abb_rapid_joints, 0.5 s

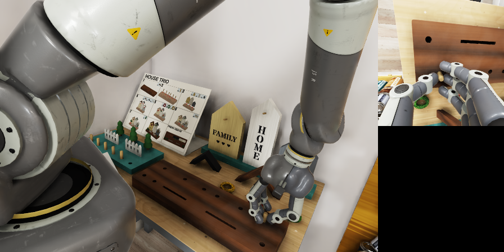R joints 40 43 30 112 -30 41 -115, 529 -80 66, -4 18 -98, -24 95 19, 8, tips 0 -17 176, 30 6 176, 0 14 179, -30 6 176. Torso joints 801. Base. Camera 41 -315 492, 60 71 -38, 78 -62 8
MoveAbsJ [40.1,43.4,30.2,112.3,-29.6,41.1,-115.0], vmax, fine, tool0;
g_MoveTo 7.6;
Set_thumb [0.0,-17.0,175.8];
Set_index [30.3,5.6,176.0];
Set_middle [0.0,13.9,179.0];
Set_ring [-30.3,5.6,176.0];
Set_torso [801.1];
Set_base [0.0,0.0,0.0];

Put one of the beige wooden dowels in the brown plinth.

g_MoveTo 21.1;
Set_thumb [0.0,-23.6,175.3];
Set_index [30.3,18.4,176.9];
Set_middle [0.0,20.0,178.1];
Set_ring [-30.3,18.4,176.9];
Set_base [-0.1,0.0,0.0];
